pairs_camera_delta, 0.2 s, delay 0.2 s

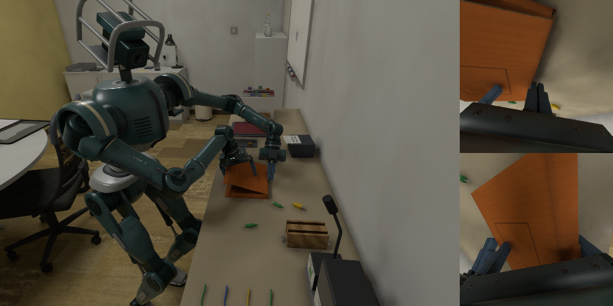R 49 97 1139, 34 82 46, -94 25 25, 110. L 171 103 1132, -10 99 -12, 99 9 -5, 2. Base. Camera 1435, -2 -88 -47

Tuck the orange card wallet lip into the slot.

R: position x=+1 y=+3 z=+1 rotation rx=-0.1 ry=+0.3 rz=-0.5 grip=+1 | L: position x=-7 y=+1 z=+1 rotation rx=+0.1 ry=+0.0 rz=+0.6 grip=+5 | base forward=+0 left=+0 turn_left=+0.0
